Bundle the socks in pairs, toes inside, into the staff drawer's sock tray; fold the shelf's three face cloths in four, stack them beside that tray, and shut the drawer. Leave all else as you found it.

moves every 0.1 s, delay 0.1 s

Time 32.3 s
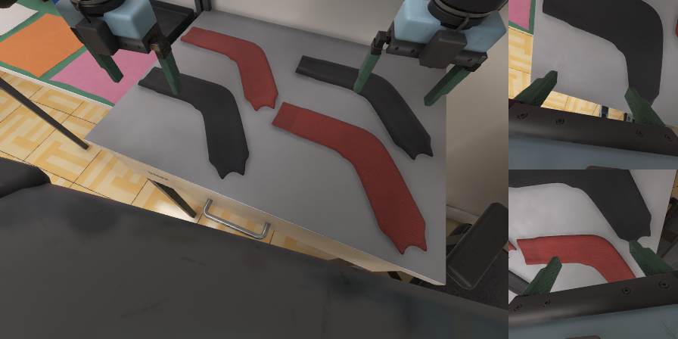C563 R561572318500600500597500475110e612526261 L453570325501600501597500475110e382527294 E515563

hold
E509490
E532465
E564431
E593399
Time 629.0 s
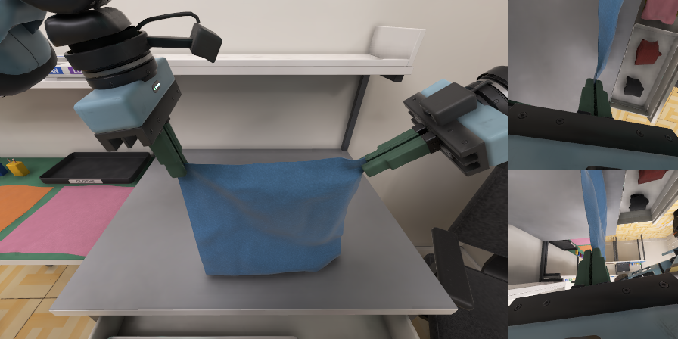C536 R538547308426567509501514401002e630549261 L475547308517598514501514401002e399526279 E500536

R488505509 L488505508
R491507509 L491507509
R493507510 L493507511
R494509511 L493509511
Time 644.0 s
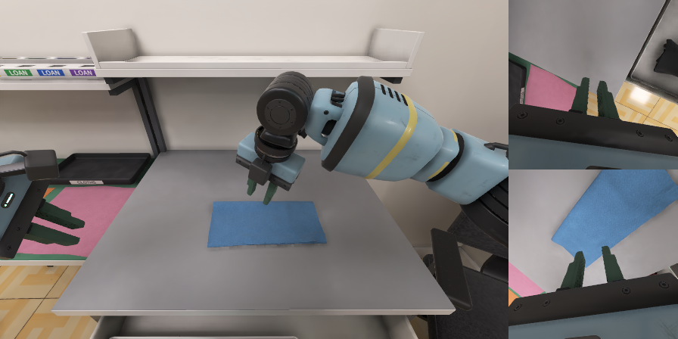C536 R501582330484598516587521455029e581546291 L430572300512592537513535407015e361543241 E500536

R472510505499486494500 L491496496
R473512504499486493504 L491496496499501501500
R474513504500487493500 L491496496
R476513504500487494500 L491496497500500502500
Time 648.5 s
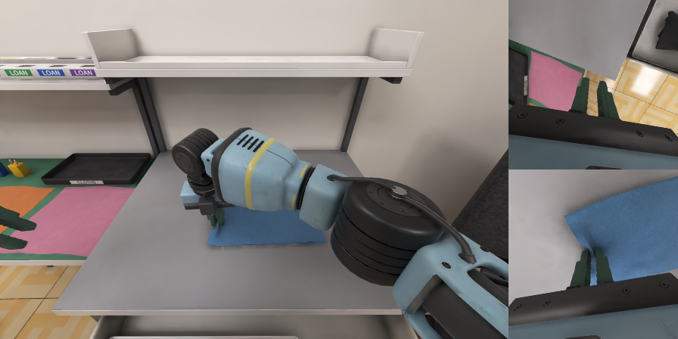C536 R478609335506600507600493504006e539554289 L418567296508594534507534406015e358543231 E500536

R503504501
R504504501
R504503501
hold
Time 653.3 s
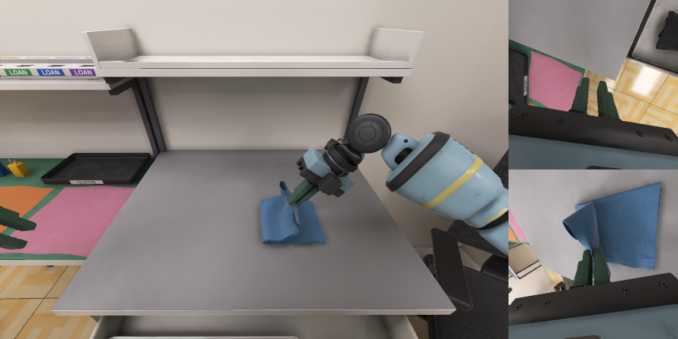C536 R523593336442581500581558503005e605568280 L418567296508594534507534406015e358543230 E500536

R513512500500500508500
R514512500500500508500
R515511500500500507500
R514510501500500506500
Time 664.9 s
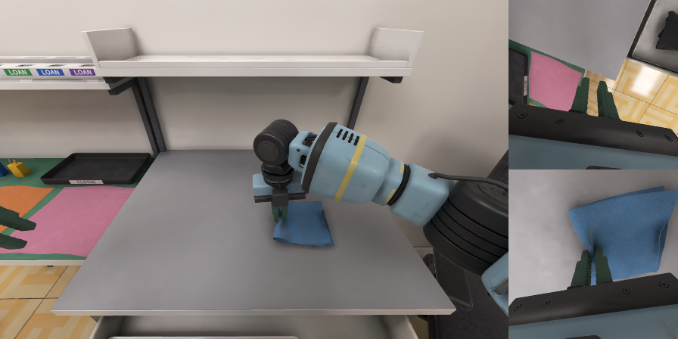C536 R517606336510599500599490502009e574557292 L418567296508594534507534406015e358543230 E500536

R506481500
R509480500500500499500
R510481500500500499500e507483500
R511482499500500498500e507478500
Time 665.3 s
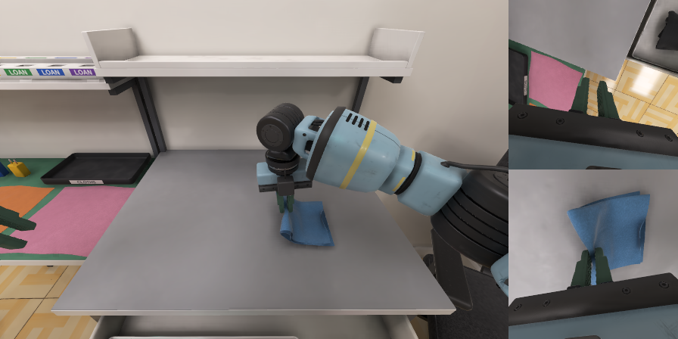C536 R520598336513599500599487501009e575553292 L418567296508594534507534406015e358543231 E500536

R512482500e510477498
R513482499499500499500e509480498
R513482499499500499500e509483497
R513484499e509486497
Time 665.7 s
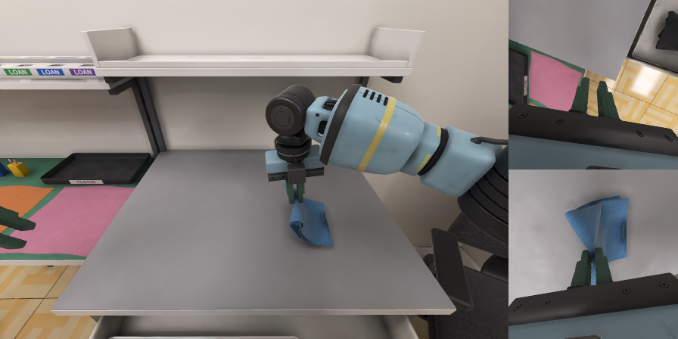C536 R525590336515599500599485501009e579544292 L418567296508594534507534406015e358543231 E500536

R513484499500500499500e510485496
R514484498e510483496
R515483497e512484495
R515484496e512484495
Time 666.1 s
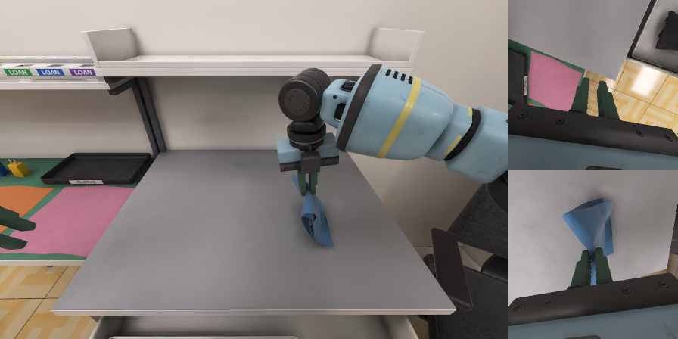C536 R531583336517599500599483501009e583537290 L418567296508594534507534406015e358543230 E500536

R515485495500501499500e512483493
R515487494e512488494
R514487494e512490494
R513489493e512488493
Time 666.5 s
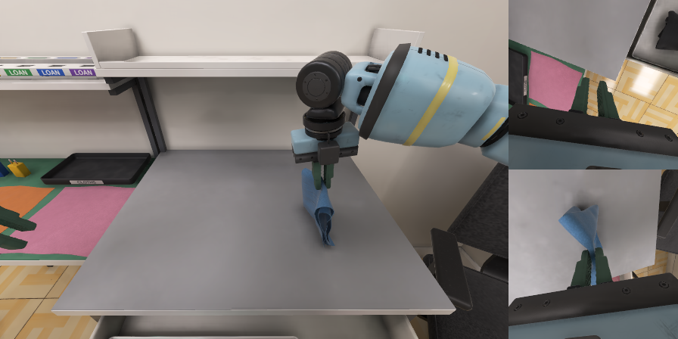C536 R537577334517598500598483500009e589531287 L418567296508594534507534406015e358543230 E500536

R513489491e512485492
R512490489e514488491
R512492487
R512493485
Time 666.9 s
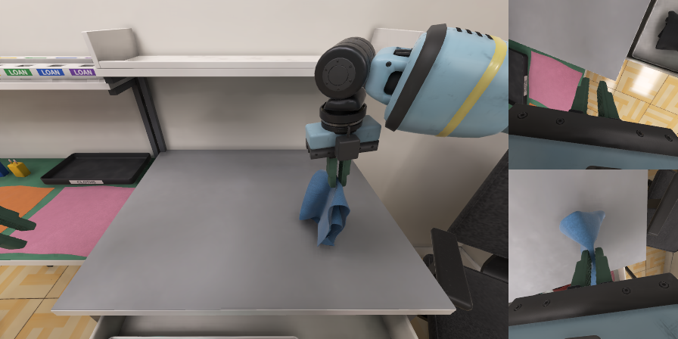C536 R543572329517598500598483500009e595525284 L418567296508594534507534406015e358543231 E500536

R511492484
R510494483
R509495484
R507497487
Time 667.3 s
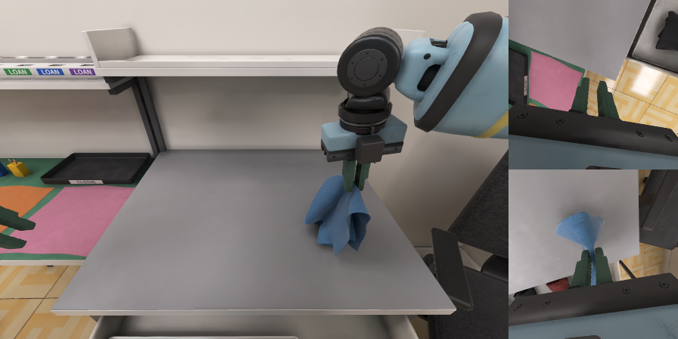C536 R548569322517598500598483500009e602524280 L418567296508594534507534406015e358543231 E500536

R505498490
R503499494
hold
hold
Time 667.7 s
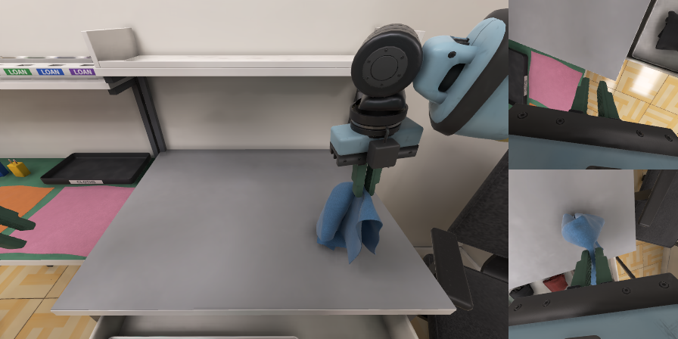C536 R550569319518598500598482500009e605524278 L418567296508594534507534406015e358543231 E500536

hold
hold
hold
hold
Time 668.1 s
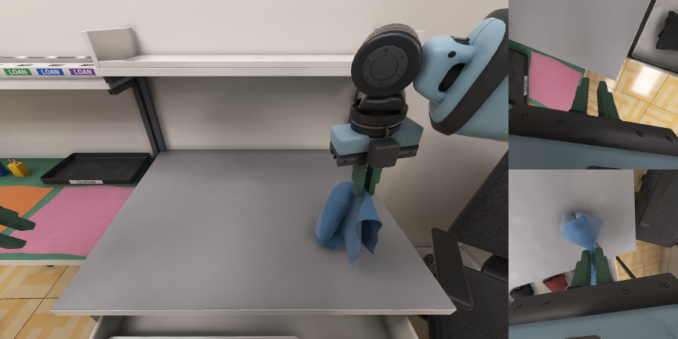C536 R550569319518598500598482500009e605524278 L418567296508594534507534406015e358543231 E500536

hold
hold
hold
hold
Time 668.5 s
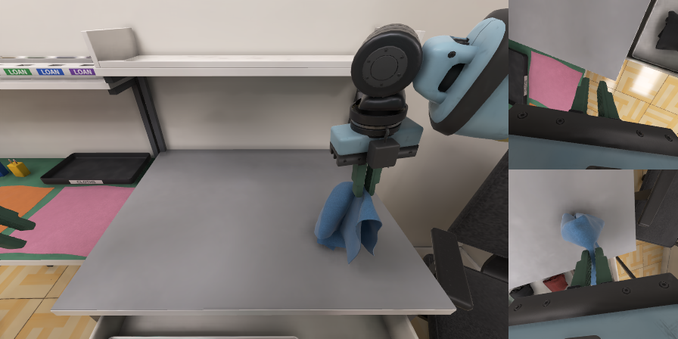C536 R550569319518598500598482500009e605524278 L418567296508594534507534406015e358543231 E500536

hold
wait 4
R500495501502499501500 L505498501500500498500
R499490501503499501500 L511496503501500495500
R499486501504498502500 L516494504501499493500
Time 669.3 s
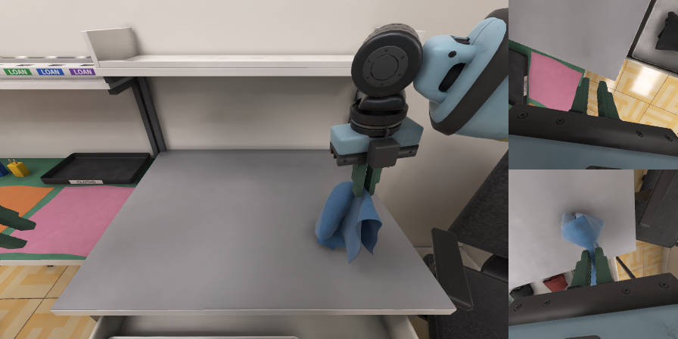C536 R550568319517599501599483501009e606524278 L419566296509593534508534406015e358543231 E500536

R498483501505497503500 L520494505501499491500
R497479502507496503500e505490493 L524492506502499489500
R496477503507496503500e504489493 L526491507502499488503
R496477503507497504500e504490493 L526490507502499487500
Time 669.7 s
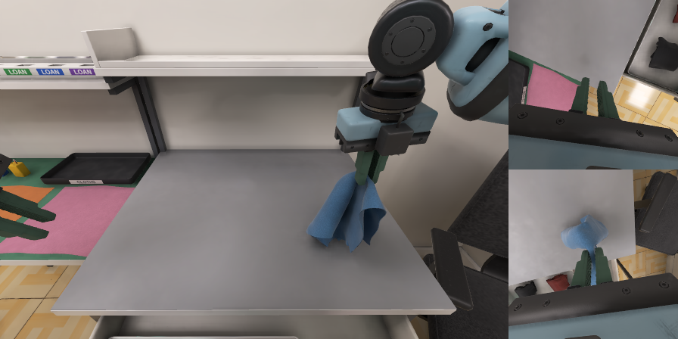C536 R549561320513599509599487504009e607521276 L427564298521591537513534407015e359542234 E500536

R496477503507497504500 L526491507502499487500
R496477503508496504500 L525491506502499487500
R495476503508496504500 L524491506502499488500
R494477503507496504500 L523490506502499488500
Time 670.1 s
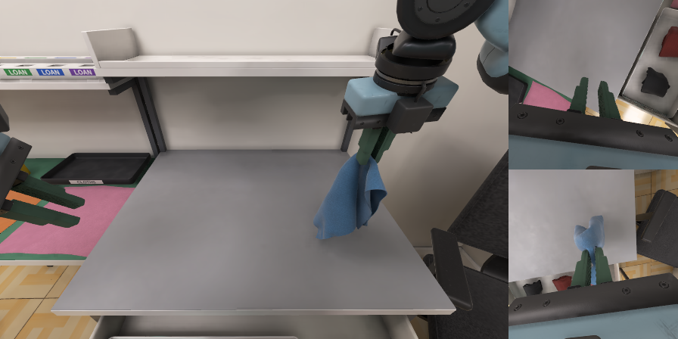C536 R547551321507598520599492508009e609517273 L438560301537584539521534408018e360542237 E500536

R494477504507496503500 L523490506502499487500
R494477504507496503500 L522491506502499487500
R493477503507496504500 L522491505502499488503
R494478504507496504500 L522490505502499488500e501499504
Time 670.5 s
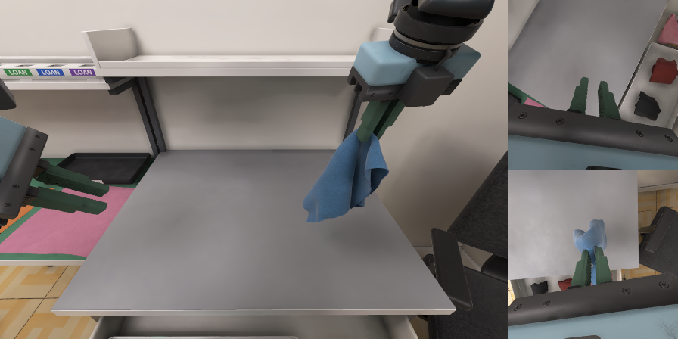C536 R544541323500595531599496513009e609515272 L448556304551575542529532410018e361543240 E500536

R494478504508497504500 L521490505502500487500
R493478504508497503500e500491495 L519491505502499487500
R493477503507497502500 L518492505502499488500
R493477504507497502500 L518491505502499488500
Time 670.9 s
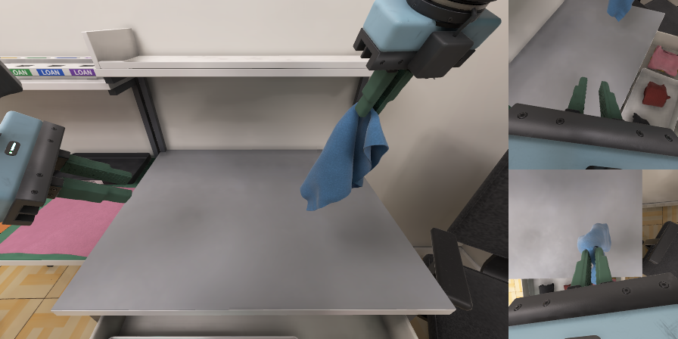C536 R541531324493591541598500518009e609512270 L457552306563563545535528411021e362544242 E500536

R492478505507497502500 L518491505501499487500
R492478505507498502500 L518490505502499487500
R491478504507498502500 L517491504502499487503
R490478505507497502500 L517491504502499488500
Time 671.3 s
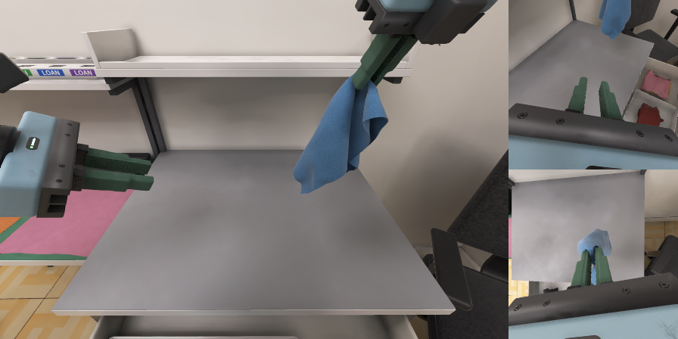C536 R538522326488586549598501522009e607509269 L465548308573550547541523412021e363546244 E500536

R489478505507497502500 L516491504502499488500
R489478506507498502500e491499505 L516490504502499487500
R489478506508498502500e490503508 L515491504502499487500
R488479506507498502500 L514491505502499488500
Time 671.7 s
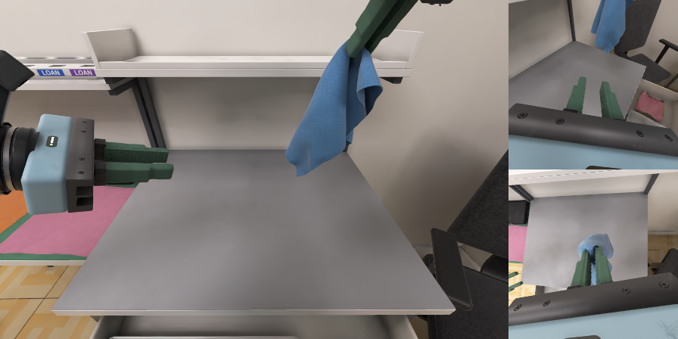C536 R534512328484580558597501526009e604507270 L472544310580534550546517413024e364548246 E500536

R488479506507498502500 L514491505502499488503
R487478506507497502500 L514491503502499487500
R487479507507497502500e489497504 L513491503502499487500e505508507
R486479507508497502500e488497505 L512491503502499487500
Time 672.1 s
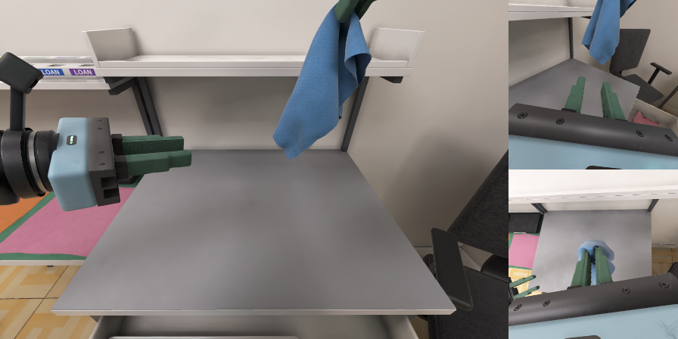C536 R528502331479573565596501529009e600505272 L478539312584517551550511414027e366551250 E500536

R486479507508498502500e488498505 L512492503502499488500
R487480506507498502500e487498505 L510492503502499489500
R488483505506498501500e487500506 L508493503501499490500
R490486505505498501500e489501506 L506494502501499491500
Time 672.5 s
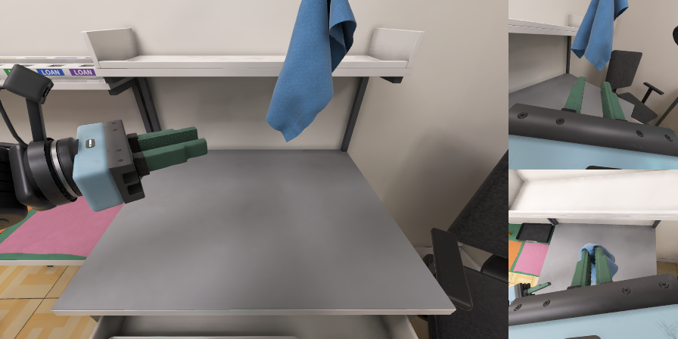C536 R522494334475566571594500533009e594504274 L483536313585501553553504415027e369558254 E500536

R493490504503499501500e491501505 L505496502501499493500
R497495502502500501500
hold
L500499500
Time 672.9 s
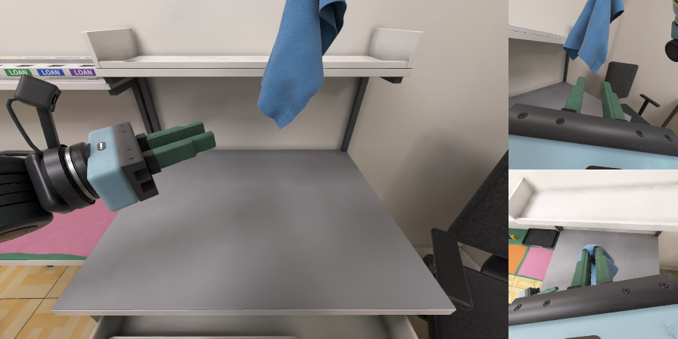C536 R519489335473562574594500535009e591505276 L486534313584492553553500416027e372565256 E500536

R500500500
hold
hold
hold
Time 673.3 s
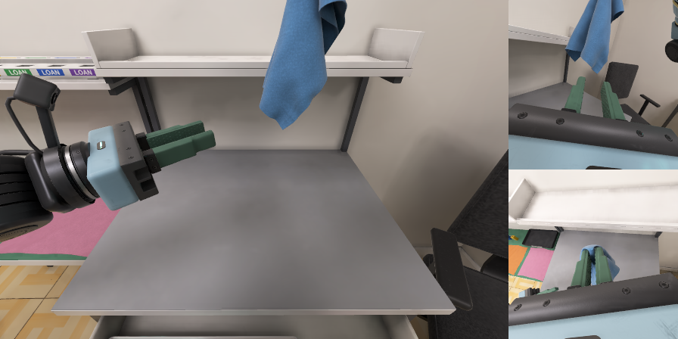C536 R519489335473561574594500535009e591505276 L486534314584492553554500416027e372565257 E500536

hold
hold
hold
hold
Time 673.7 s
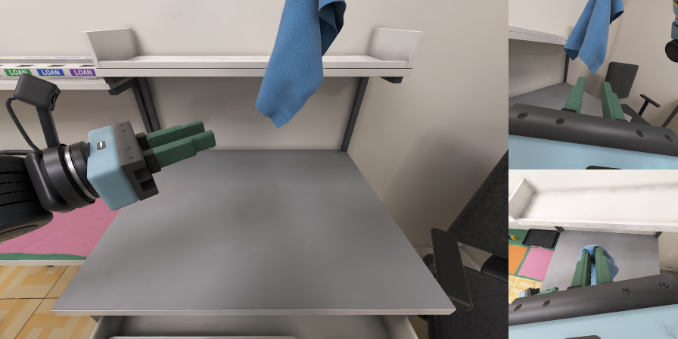C536 R519489335473561574594500535009e591505276 L486534314584492553554500416027e372565257 E500536

hold
hold
hold
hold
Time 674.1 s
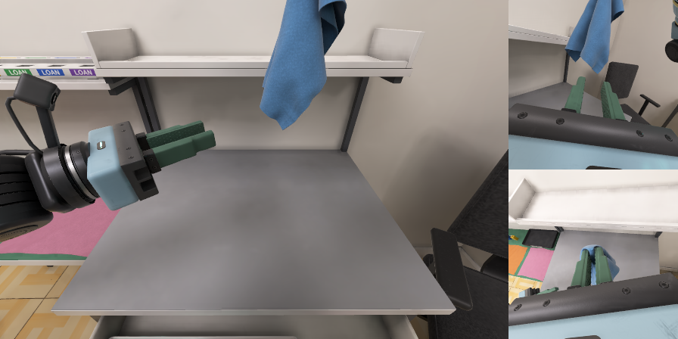C536 R519489335473561574594500535009e591505276 L486534314584492553554500416027e372565257 E500536

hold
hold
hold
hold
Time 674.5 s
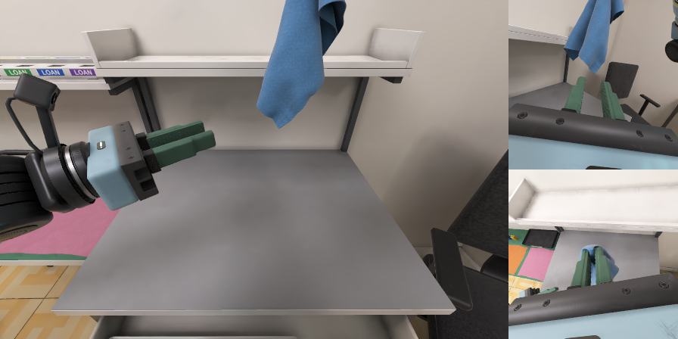C536 R519489335473561574594500535009e591505276 L486534314584492553554500416027e372565257 E500536

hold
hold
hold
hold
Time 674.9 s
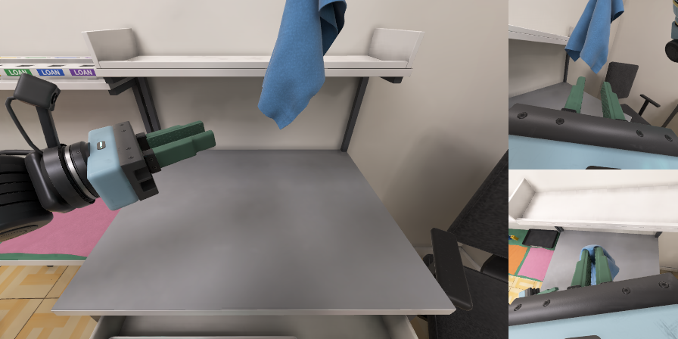C536 R519489335473561574594500535009e591505276 L486534314584492553554500416027e372565257 E500536

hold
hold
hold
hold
